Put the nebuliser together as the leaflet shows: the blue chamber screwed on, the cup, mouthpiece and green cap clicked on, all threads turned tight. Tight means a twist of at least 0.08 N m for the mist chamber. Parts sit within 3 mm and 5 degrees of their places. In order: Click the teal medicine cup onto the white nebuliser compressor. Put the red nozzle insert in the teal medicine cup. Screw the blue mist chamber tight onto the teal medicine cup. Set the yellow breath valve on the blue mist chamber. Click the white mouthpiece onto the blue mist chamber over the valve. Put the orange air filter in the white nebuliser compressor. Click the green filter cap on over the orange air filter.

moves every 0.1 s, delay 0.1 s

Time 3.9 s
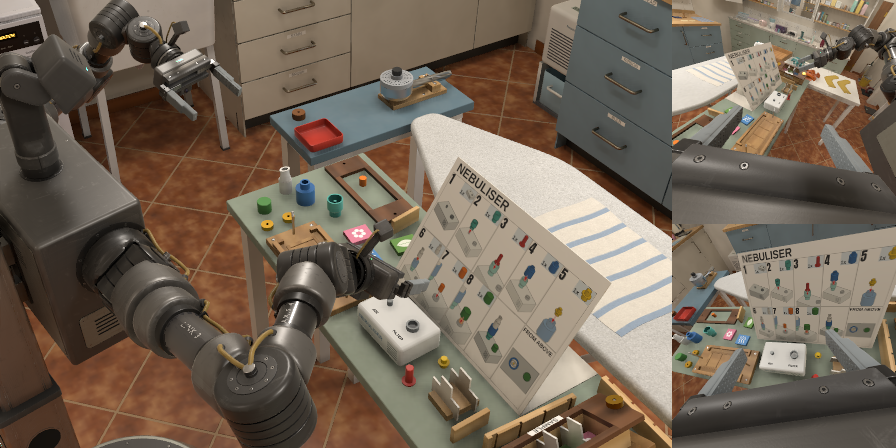C539 R526737503553556564576502435110e479690398 L441713597571533438435500424110e355734663

hold
R500498500 L500498500
R500494500e500495500 L500494500e500495500
R500489500e500489500 L500489500e500489500
R500483500e500483500 L499483500e500483500
R500479500e499479500 L499479500e500479500
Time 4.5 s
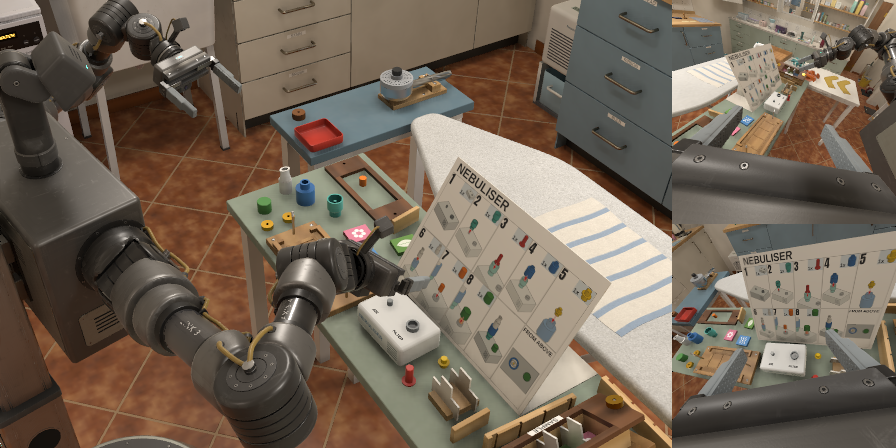C539 R526735503553556564576502435110e479688398 L441711597571533438435500424110e355731663

R500474500e499476500 L500475500e502476500
R499475500e499477500 L500476500e501476500
R499478500e500479500 L500478499e500478500
R500479500e500479500 L500479500e500479500
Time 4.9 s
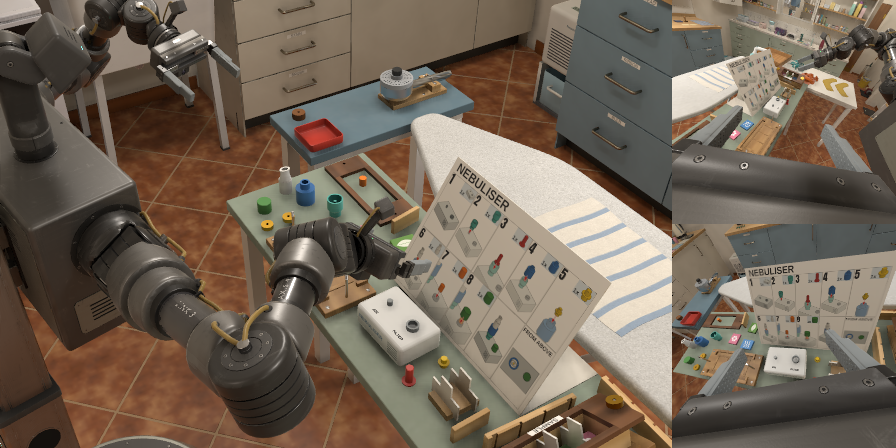C539 R526725503553556564576502435110e479679398 L441701597571533438435500424110e355722663

R500479500e500479500 L500478500e500479500
R500480500e500479500 L500479500e500479500
R500479500e500479500 L500478500e500479500
R500479500e500479500 L499479500e500480500
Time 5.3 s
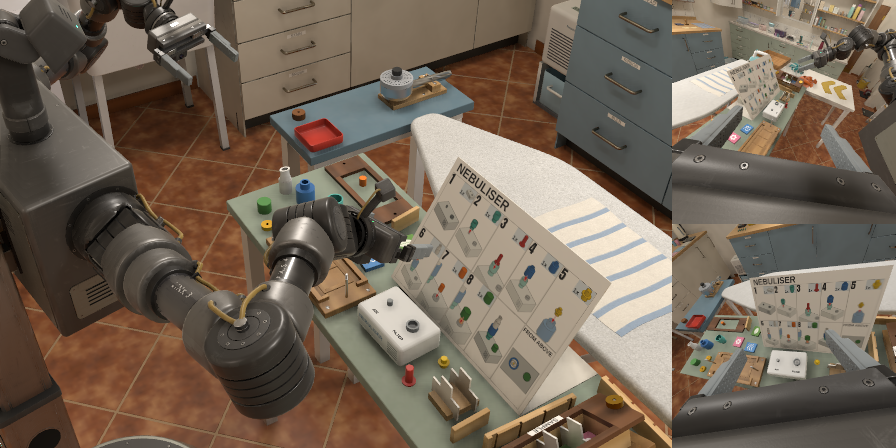C539 R526717503553556564576502435110e479670398 L441692597571533438435500424110e355713664

R500479500e500480500 L499480500e499480500
R499480500e501481500 L500481500e499480500
R499478500e500478500 L500478500e500478500
R500478500e500478500 L500478500e500478500
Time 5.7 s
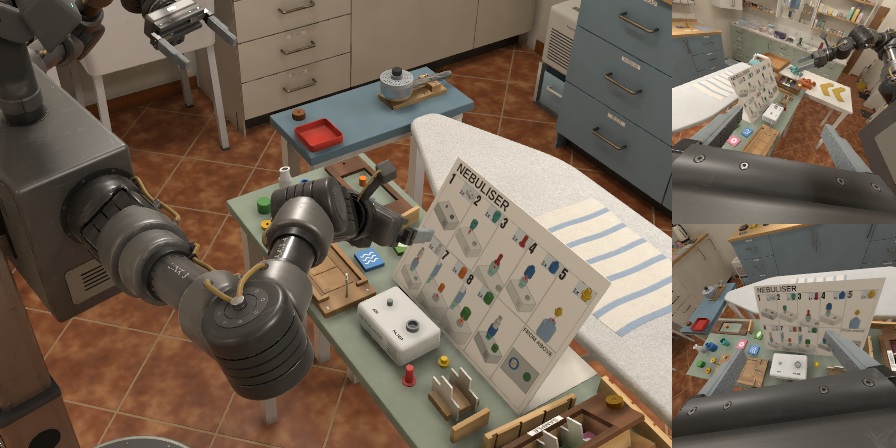C539 R526708503553556564576502435110e479662398 L441684597571533438435500424110e355705664

R500479500e500479500 L500479500e500479500
R500479500e500479500 L500479500e500479500
R500478500e500478500 L500478500e500478500
R500479500e501479500 L500479500e500479500
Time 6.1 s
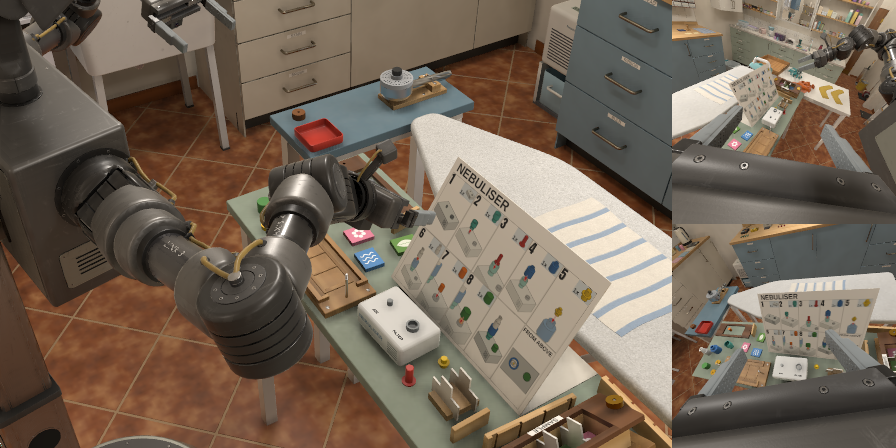C539 R526699503553556564576502435110e479653398 L441675597571533438435500424110e355696663

R500478500e501478500 L500478500e500478500
R500478500e500477500 L500478500e500478500
R500480500e500479500 L499480500e499480500
R500484500e501483500 L499485500e498484500
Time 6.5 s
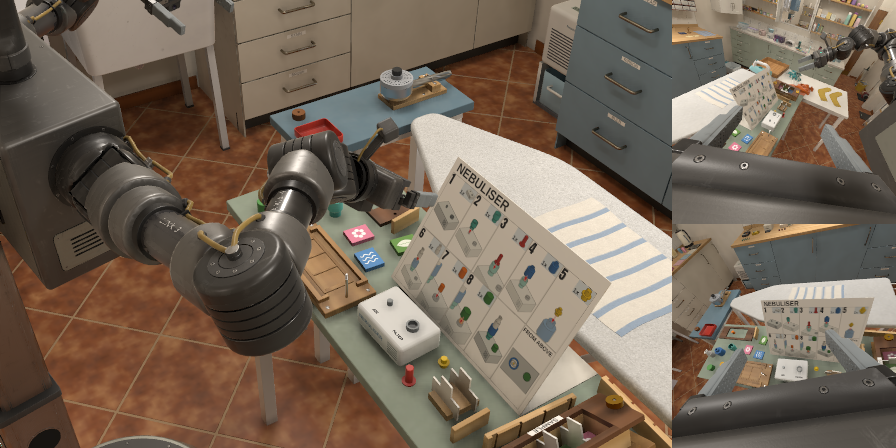C539 R526690503553556564576502435110e479644398 L441666597571533438435500424110e355687663

R499490500e502489500 L500491500e498489499
Re501495500 L500496500e499495500
hold
hold
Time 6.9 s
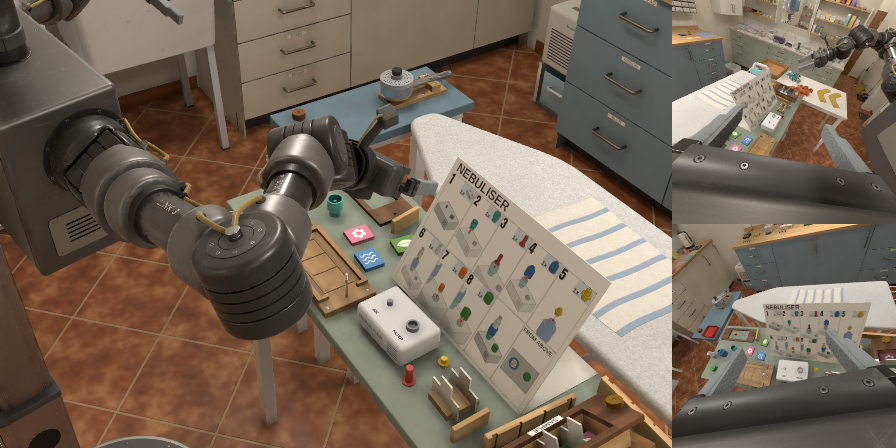C539 R526686503553556564576502435110e480639398 L441662597571533438435500424110e354682663

R501499500
hold
hold
B500500497
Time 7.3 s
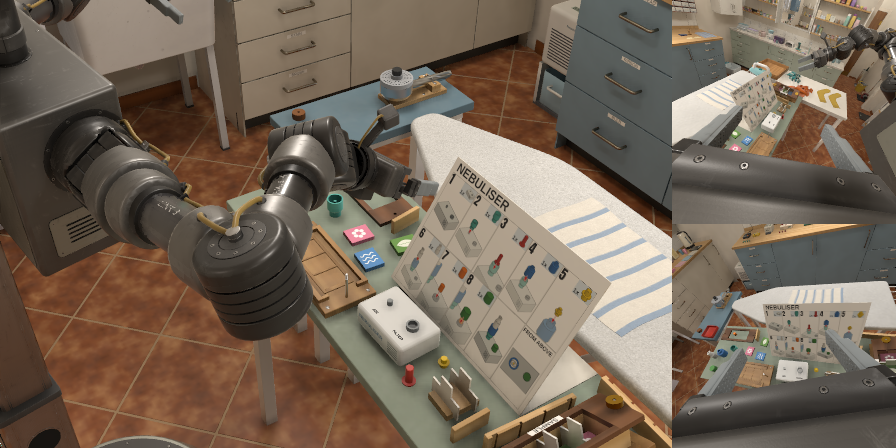C539 R526686503553556564576502435110e479639398 L441662597571533438435500424110e354682663

B500500489
B500500477
L501500499 B500500466
R500500497 B500500457
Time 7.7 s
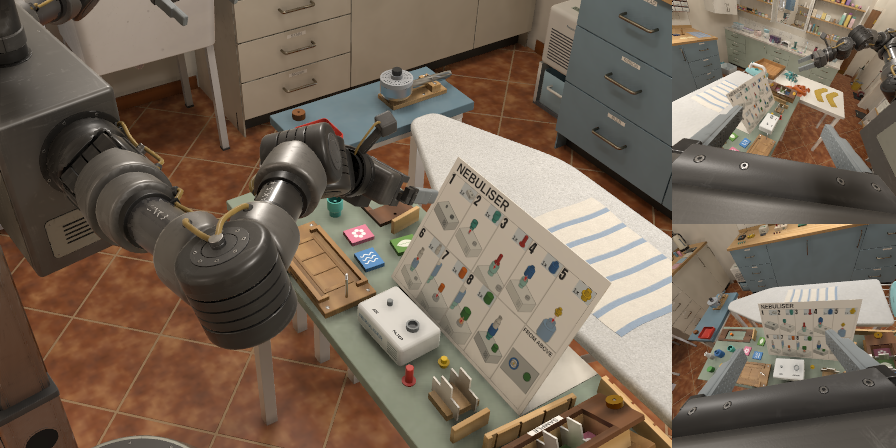C539 R525686497556556561573502432110e476639394 L445662594569532435431500427110e359682664

L501499497 B500500448
B500500440
B500500433
L500500500 B500500427
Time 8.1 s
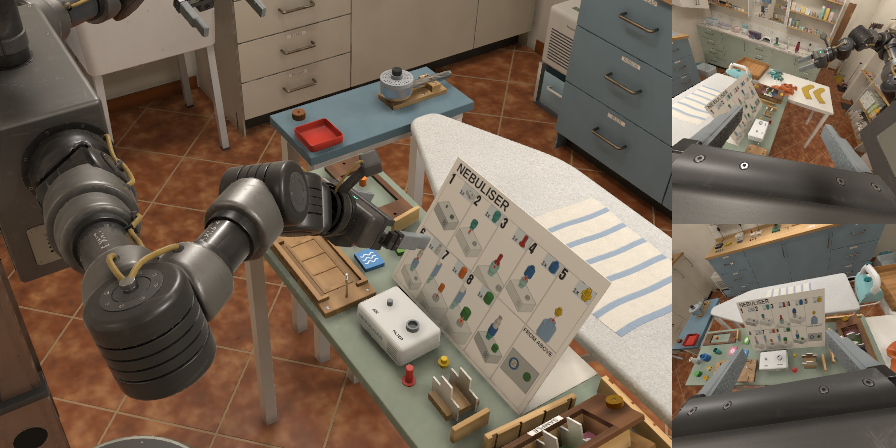C539 R520686467566556550559502419110e450639375 L460662578555533423419500442110e391682663

R500499499 B500500424
B500500421
R499500499 B500500420
B500500420
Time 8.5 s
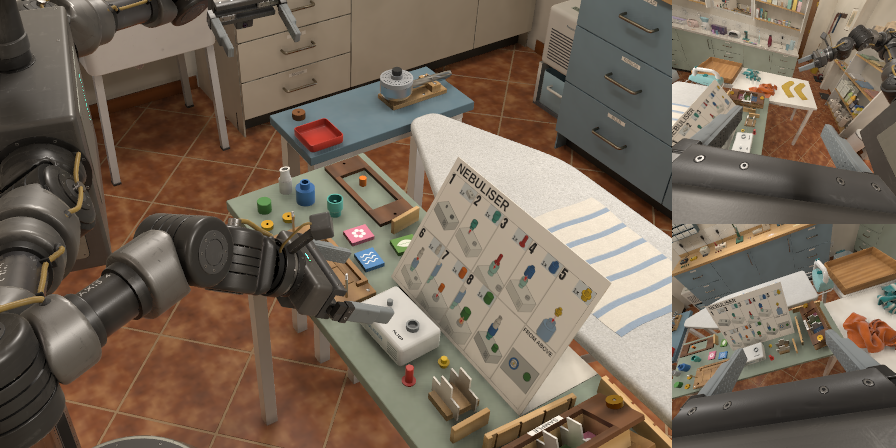C539 R508686437575556535541502409110e425639363 L472662558538533414409500459110e417682657

B500500420
B500500425
B500500429
B500500434
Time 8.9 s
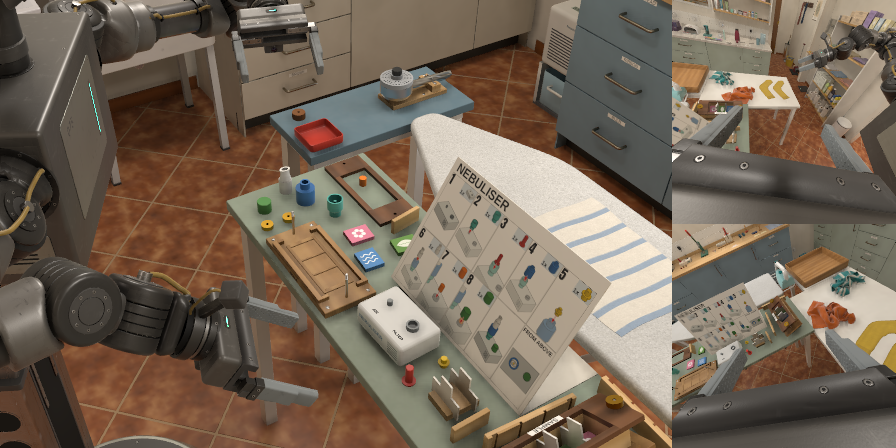C539 R487686407581556517519502402110e389639355 L480662533517533407402500481110e450682642

B500500442
R500499501 B500500450
B500500461
B500500470
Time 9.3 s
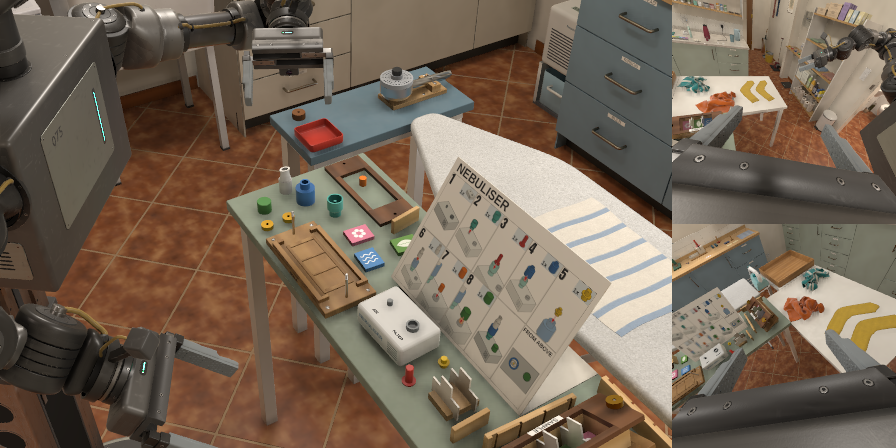C539 R469686389583556503502502400110e361639354 L482662515502533406400500498110e472682625

R501500502 L500500502 B500500480
B500500491
R502500501 L501500502
hold
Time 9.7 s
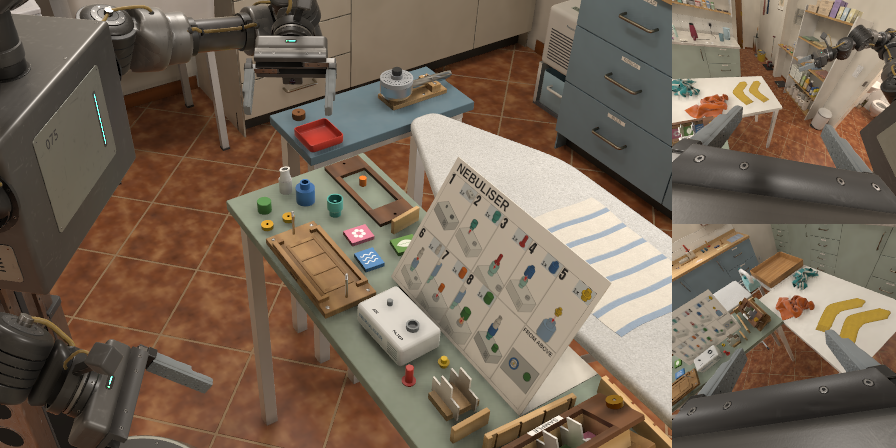C539 R463686385583556499497502400110e352639354 L482662509497533406400500503110e479682619

L500500501
hold
hold
hold
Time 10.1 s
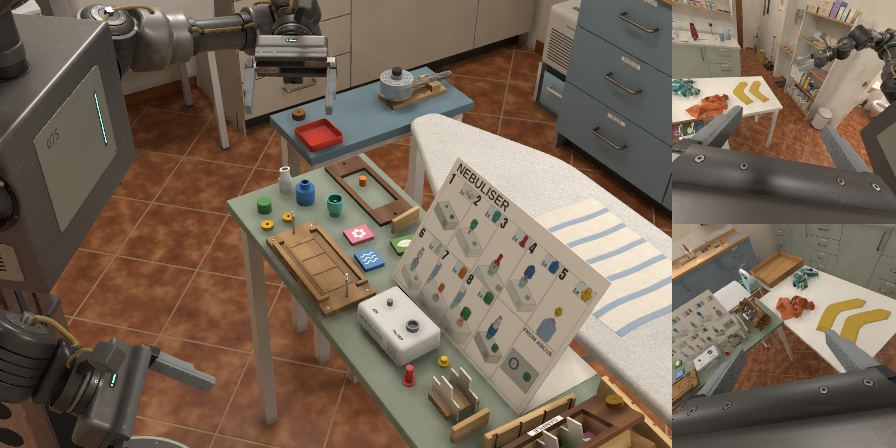C539 R463686385583556499498502400110e352639354 L482662510497533405400500503110e479682619

hold
hold
L505500506501498500460
L510500512501496500460
L519500524502493501460
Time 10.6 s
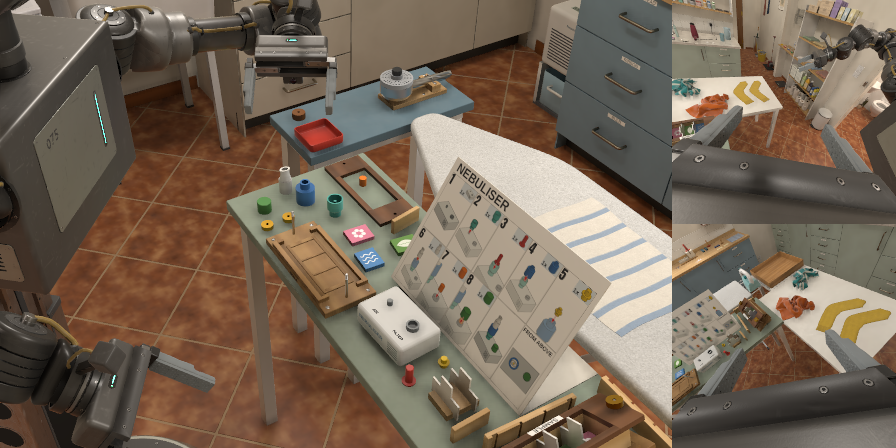C539 R463686385583556499498502400110e352639354 L483662510498533406400500502110e479682619

L526501534504490501460
L532501544505487501467
L533501549506485501500
L532501553506484501500
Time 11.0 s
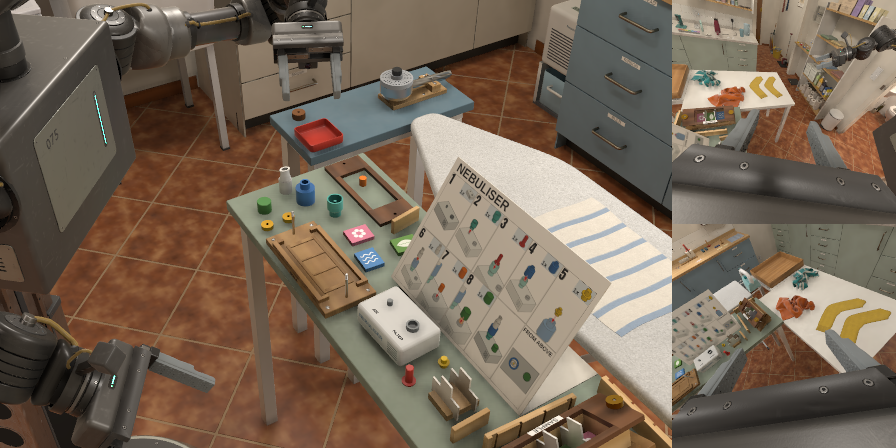C539 R463686385583556499498502400110e352639354 L494662525512538408401499486056e470678632

L530501554506483501500e472482532
L526502555506483502500e468479533
L522502557506483502500e467479531
L517501559506482502500e464481529
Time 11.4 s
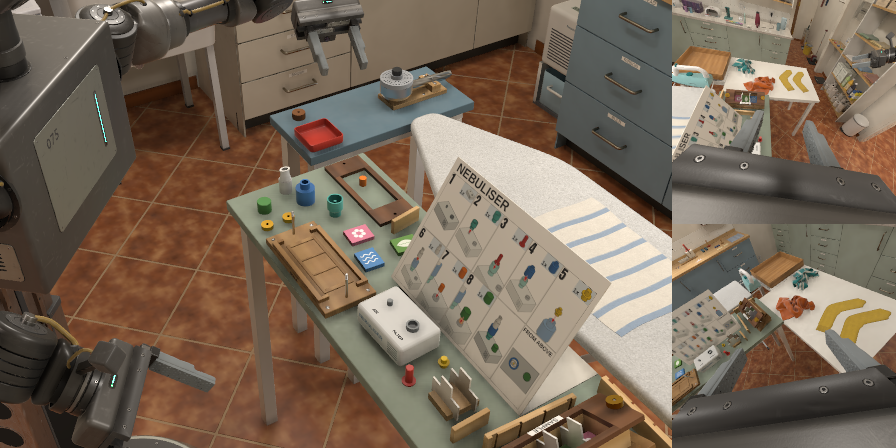C539 R463686385583556499498502400110e352639354 L505663545529545416406499466056e461672642

L512501561506482503500e463481527
L506501562506482504500e461481525
L500502561506483504500e463486521
L494501560505483504500
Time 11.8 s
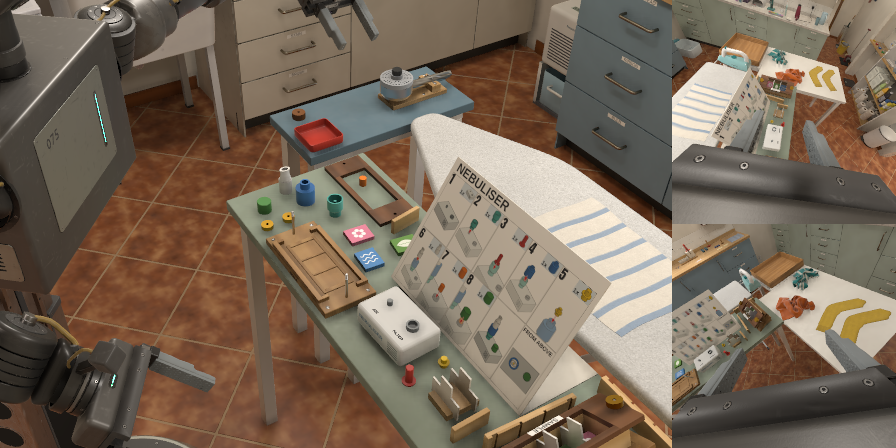C539 R463686385583556499498502400110e352639354 L510663569546553429417498444056e446665653

L488502559505484504500
L482504558505484504500
L478509554505484504500
L478521547504484504500
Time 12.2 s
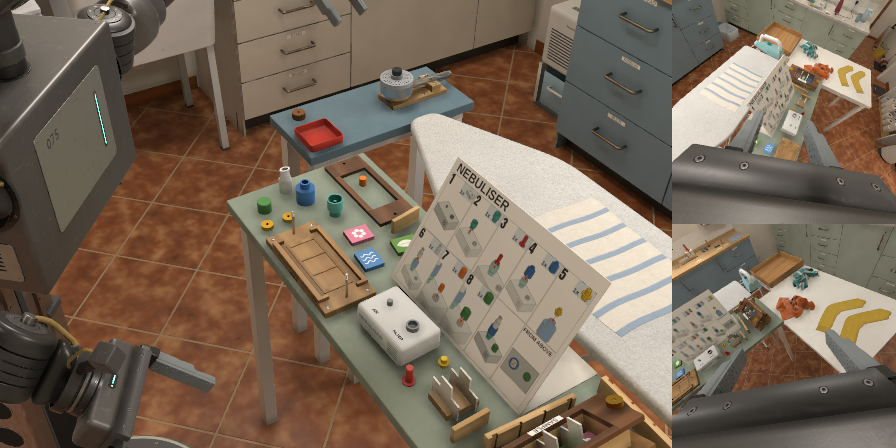C539 R463686385583556499498502400110e352639354 L506664593558560445432499427056e428660661

L482534538504484505500
L487543528503484506500
L492548519501483506500
L496554512500482507500
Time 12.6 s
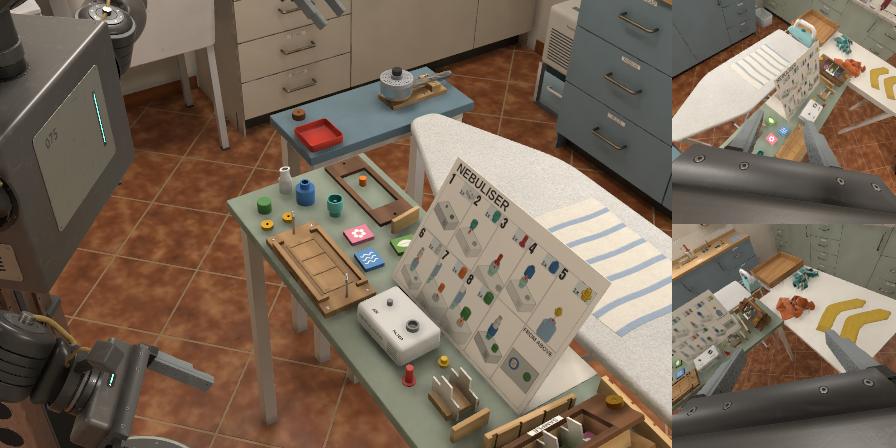C539 R463686385583556499498502400110e352639354 L498676610564567463450499413056e406654665

L498557508500483507500
L499559505501484506500
L499559504501485506500
L499559502501486506500
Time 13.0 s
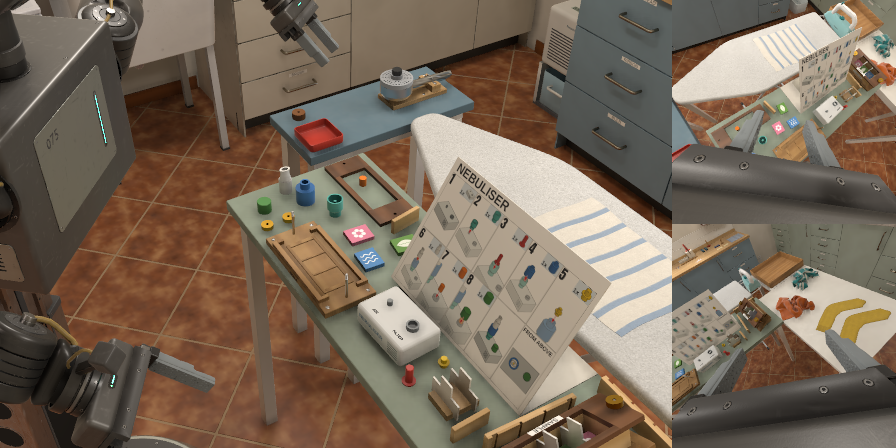C539 R463686385583556499498502400110e352639354 L497702614565574480476496403056e405653665

L499560502501486506500
L499559502500486505500
L499559502500485505500
L499559503501485506500
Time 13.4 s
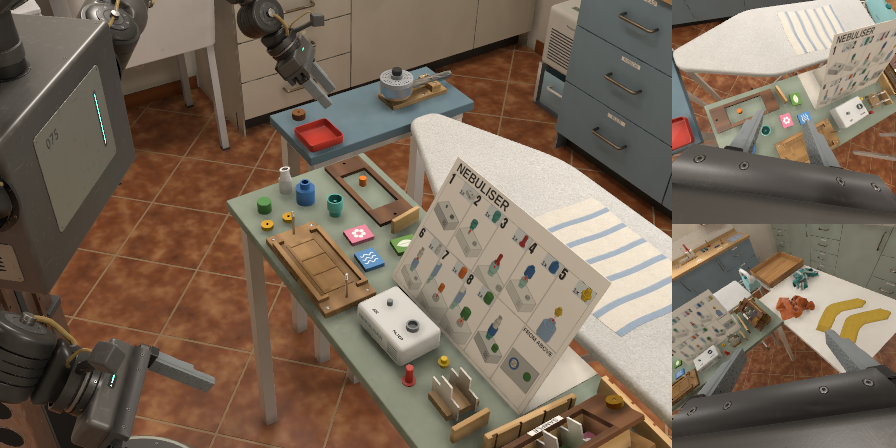C539 R463686385583556499498502400110e352639354 L497724615562578492493495400056e412657665

L499559502501486506500
L499559502501486506500
L498558502500486506500
L498558502500486506500
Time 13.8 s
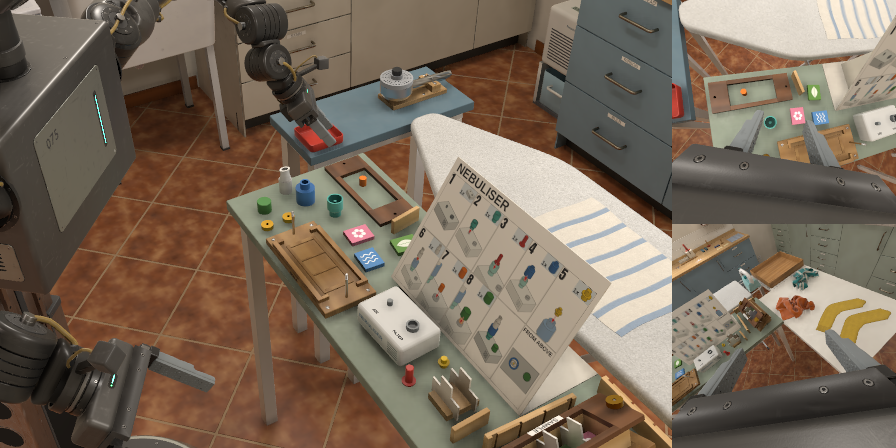C539 R463686385583556499498502400110e352639354 L497748616555583505514496401056e425668662

L498557502501486505500
L498554502501486505500e525532485
L498549502501488504500e522527485
L499535501500491503500e515520488
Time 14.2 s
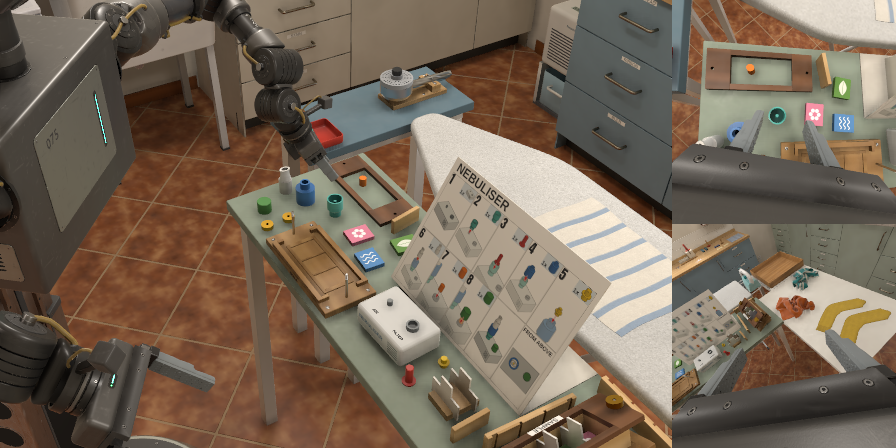C539 R463686385583556499498502400110e352639354 L496771617547587515534498406056e435682657

L499521500500495502500
L499509500500497501500
L499504500
hold
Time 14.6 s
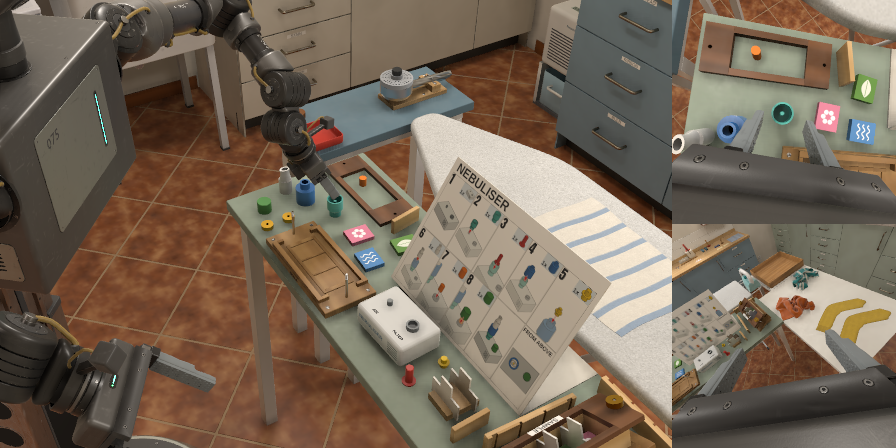C539 R463686385583556499498502400110e352639354 L496782617542588520542500409056e440688653

hold
hold
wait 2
L501504501
L503510502
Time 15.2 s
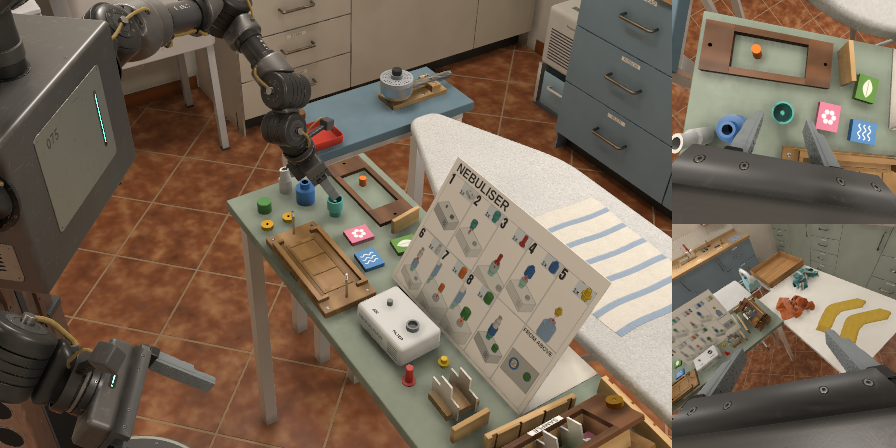C539 R463686385583556499498502400110e352639354 L496782617542588520543500410056e440688653

L506520503
L508526504
L508525504
L506520504
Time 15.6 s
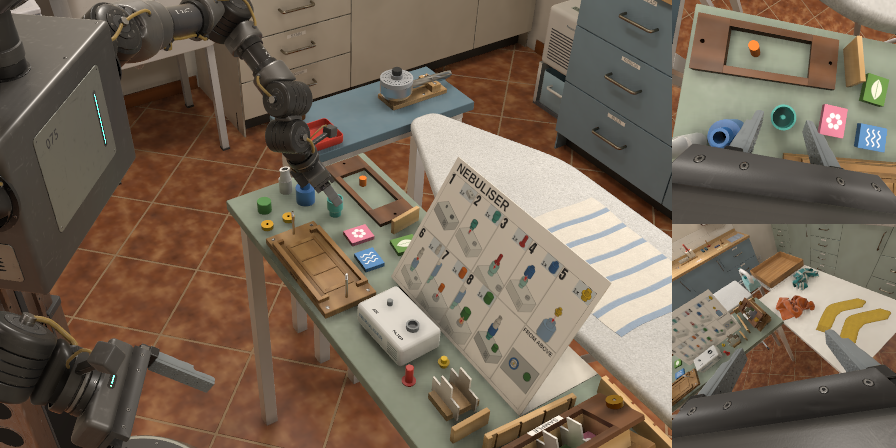C539 R463686385583556499498502400110e352639354 L498789618542589520543500410056e440692652

L504514503
L503510501
L502505500
hold
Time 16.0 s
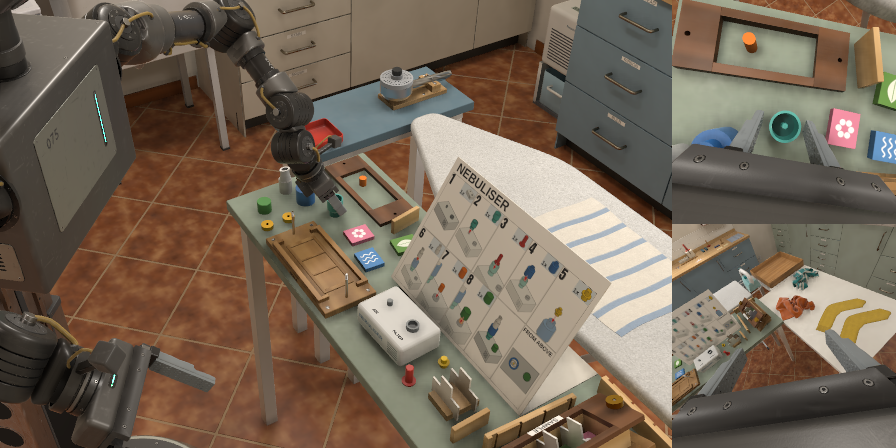C539 R463686385583556499498502400110e352639354 L500796619542589520543500410056e441696650

hold
L500499500500500500460
L500499500500500500460
L500499500500500500460
hold
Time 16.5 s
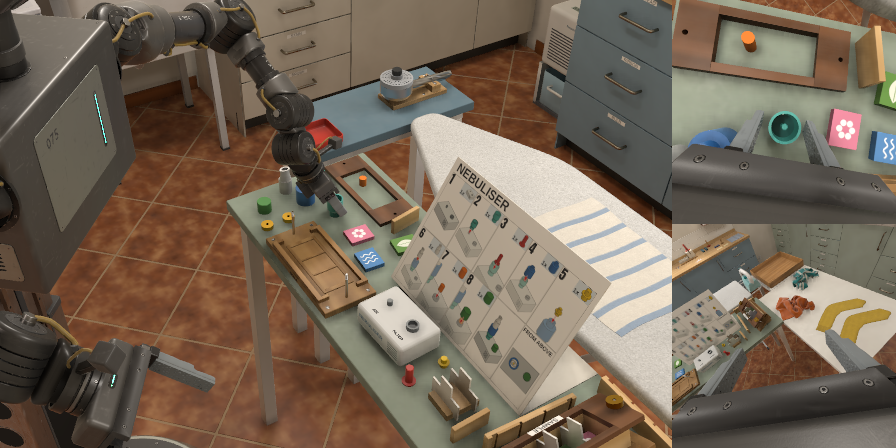C539 R463686385583556499498502400110e352639354 L500796619542589520543500410049e441695650

L500500500500500500460
L501500500500500500490
L500500500500500500490
L500500500500500500490
hold
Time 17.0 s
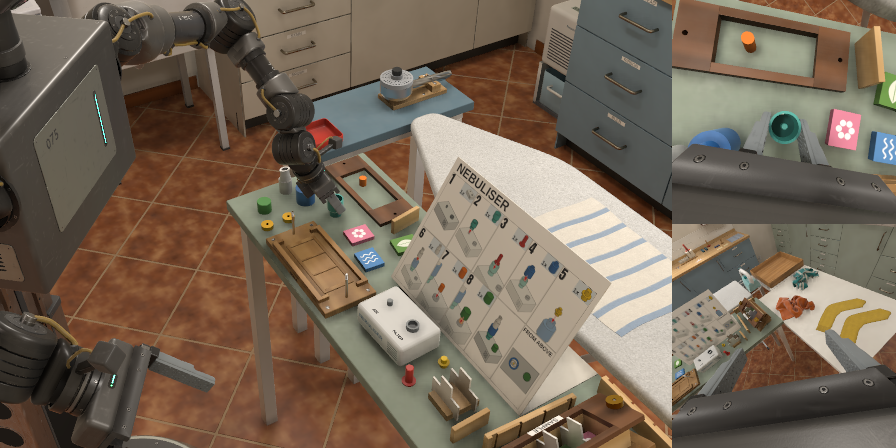C539 R463686385583556499498502400110e352639354 L500796619542589520543500410037e441696650

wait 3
L500494500
L500485500500501500500
L501471499500503500500
L501459496500506500500
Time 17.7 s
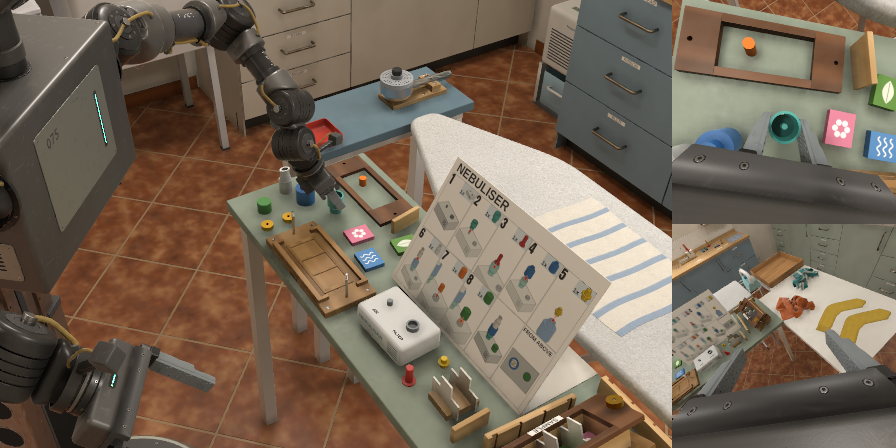C539 R463686385583556499498502400110e352639354 L500792619542588519542500409037e441694651

L503451486500508500500
L505451476500509501500
L509459463500510501500
L512469453500511501500
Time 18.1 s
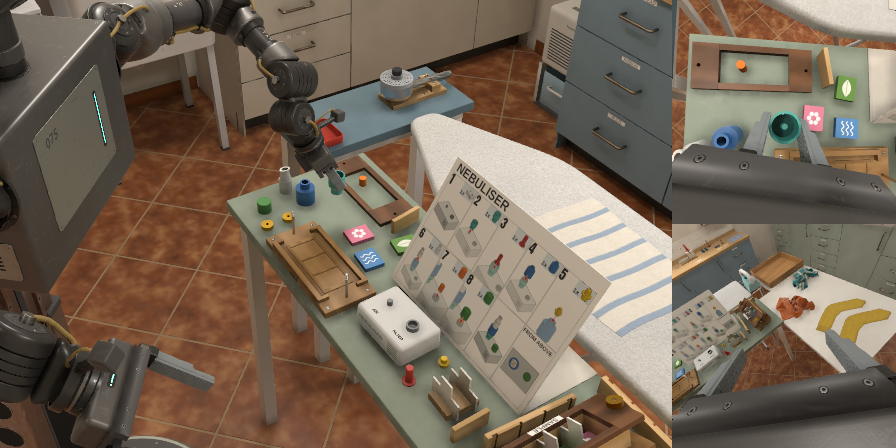C539 R463686385583556499498502400110e352639354 L501773613544589514531500405037e441686653

L514480446500512500500e536508475
L514487442500513500500
L513494441500512500500
L513498441500510500500e543506460
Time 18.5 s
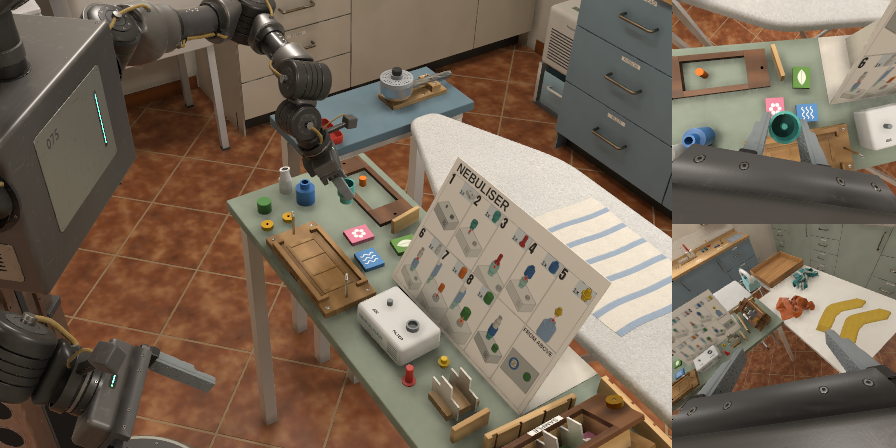C539 R463686385583556499497502400110e352639354 L507766591546589506514500401037e454688645

L513500441500509500500e546495456
L514499441500509500500e545488453
L513500442500510500500e536495455
L513502442500511500500e529502456
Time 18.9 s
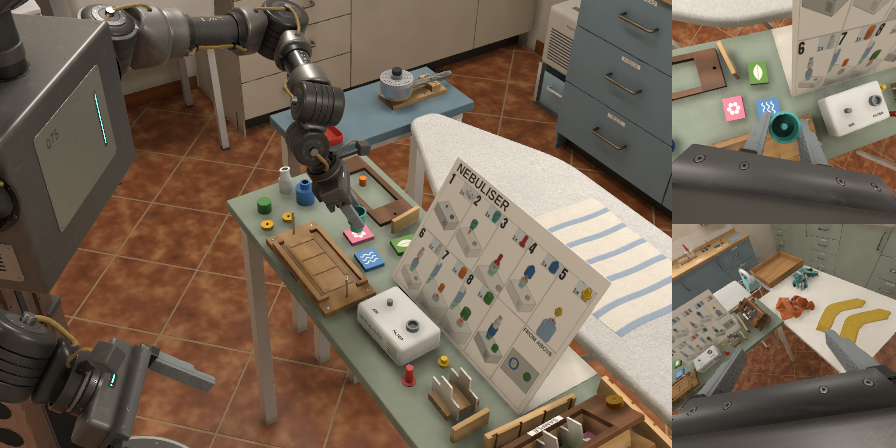C539 R463686385583556499497502400110e352639354 L513765563546589500499500400037e475688623

L512505443500512500500
L512508444500513500500
L510513449500511500500
L509518458499507500500
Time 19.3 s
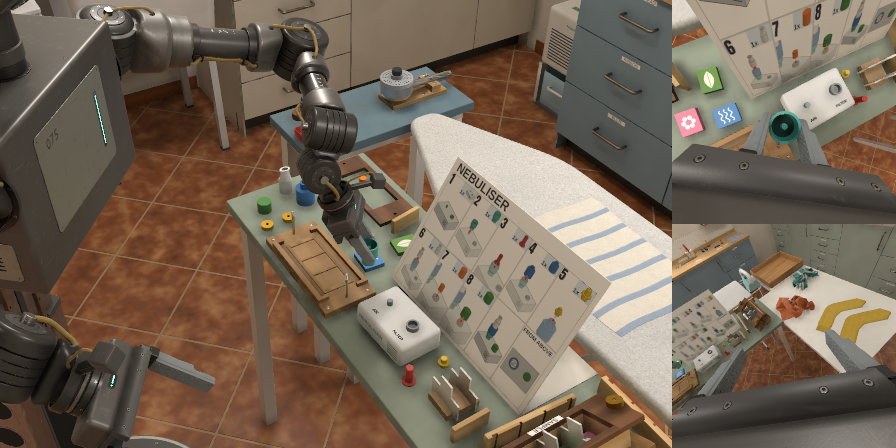C539 R463686385583556499498502400110e352639354 L518768543545589493484501401037e482690610

L506518474499504500500
L503515488e497515493
L500509498500501499500
L499504500
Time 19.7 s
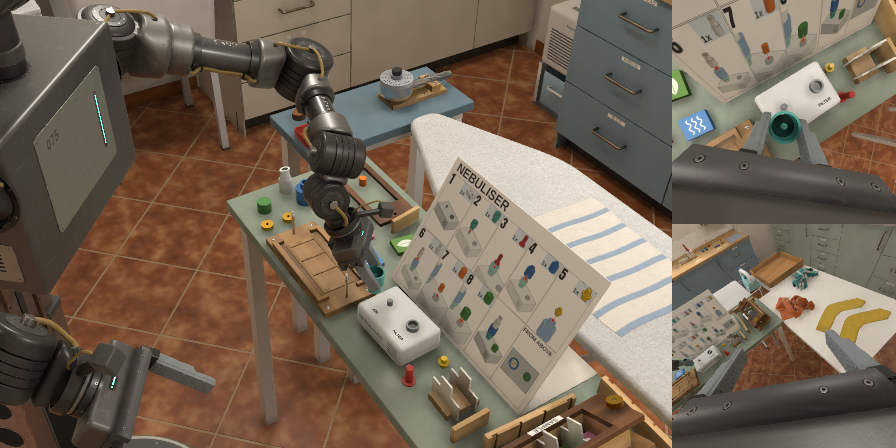C539 R463686385583556499498502400110e352639354 L520775533545589490479500402037e483696601

hold
L500501500
hold
hold
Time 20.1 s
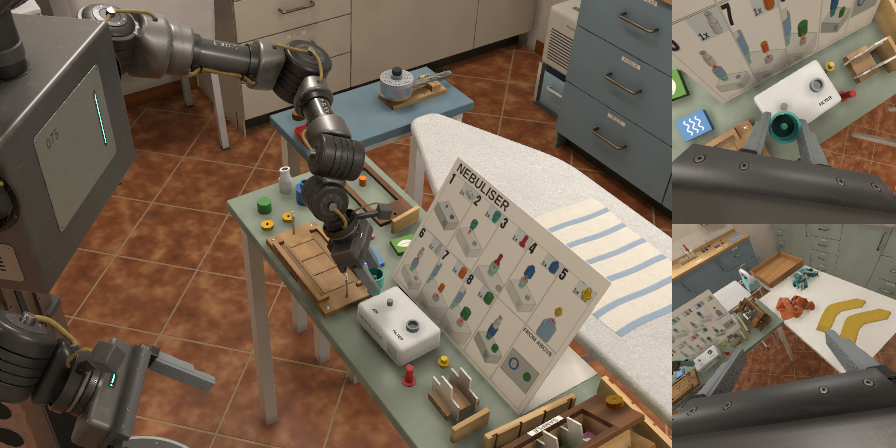C539 R463686385583556499498502400110e352639354 L519776533545589490479500402037e483698601

hold
hold
hold
hold
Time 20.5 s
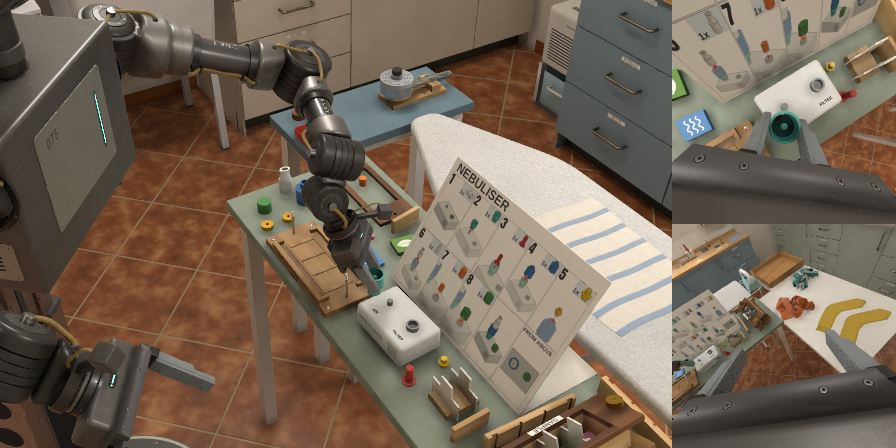C539 R463686385583556499498502400110e352639354 L519776534545589490479500402037e483698601

hold
L504500499
L509501498
L513502497
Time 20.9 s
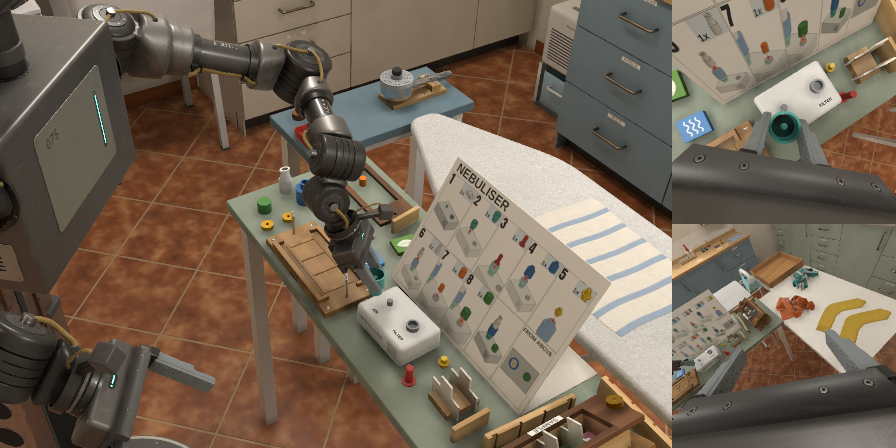C539 R463686385583556499498502400110e352639354 L521776533545589490479500402037e483698601

L515503497
L514504498
L510505498
L505506499
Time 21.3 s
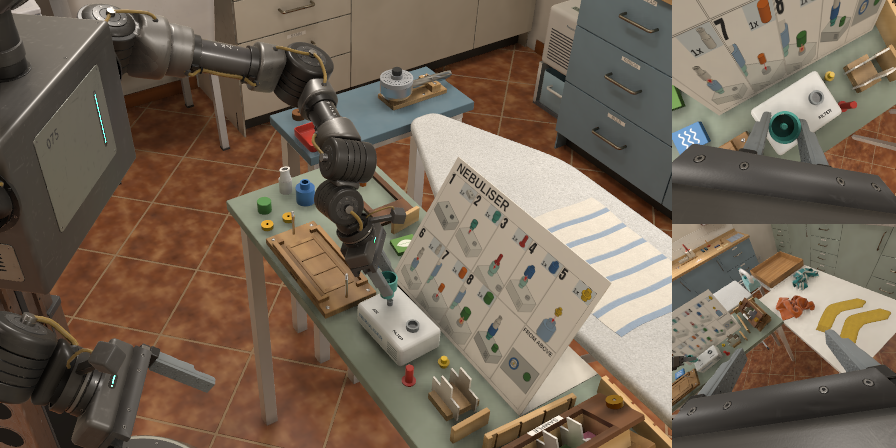C539 R463686385583556499498502400110e352639354 L526777532545589490479500402037e484698599

L502506500
L501506500
L500506500
L500507500
